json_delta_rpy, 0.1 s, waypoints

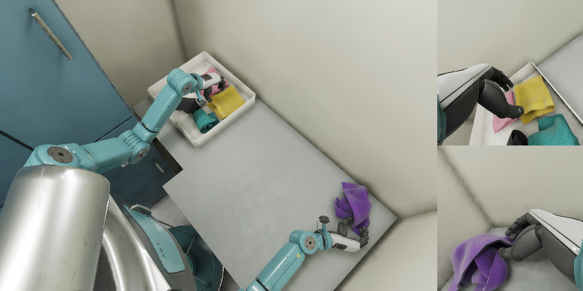R 648 -357 829, 91 8 -42, 8 -100 0, 31, tips 16 22 124, 21 69 125, 4 67 126. L 603 332 939, 13 2 -99, -98 -12 -14, 52, tips 15 -13 124, 21 -80 125, 4 -80 125. Base. Camera 258 -181 1744, 23 37 -90, 76 -64 -7

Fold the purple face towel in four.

{"right": {"grip": 0.21, "thumb": {"thumb_x": 0.0, "thumb_y": 4.5, "thumb_z": 0.0}, "index": {"index_x": 0.0, "index_y": -6.6, "index_z": 0.0}, "middle": {"middle_x": 0.0, "middle_y": -7.9, "middle_z": 0.0}}, "left": {"thumb": {"thumb_x": 0.3, "thumb_y": 0.3, "thumb_z": 0.1}, "index": {"index_x": 0.2, "index_y": -0.7, "index_z": 0.0}, "middle": {"middle_x": 0.0, "middle_y": -1.6, "middle_z": -0.6}}, "base": {"forward": 0.9, "left": 0.0, "turn_left": 0.0}}
